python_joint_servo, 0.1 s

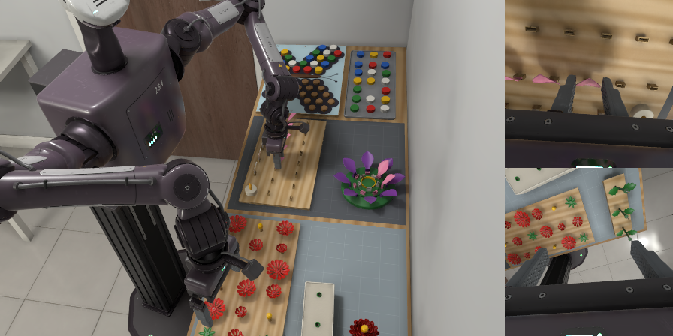R joints -23 135 28 111 -71 36 138, 441 -308 378, 0 0 -100, 0 -100 0, 110. L joints 52 80 -90 123 -60 -25 137, 286 315 59, 0 0 -100, 19 -98 0, 34. Torso joints 797. Base. Camera 756 -654 1191, -35 59 -73, 91 40 -11
right.servo_j([-0.398, 2.354, 0.494, 1.945, -1.231, 0.636, 2.411])
right.gripper.move(0.110)
left.servo_j([0.905, 1.401, -1.567, 2.143, -1.051, -0.430, 2.383])
left.gripper.move(0.034)
torso.move(0.797)
base.move(0.000, 0.000, 0.000)

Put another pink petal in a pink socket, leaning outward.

left.servo_j([0.902, 1.401, -1.569, 2.140, -1.047, -0.431, 2.381])
left.gripper.move(0.032)
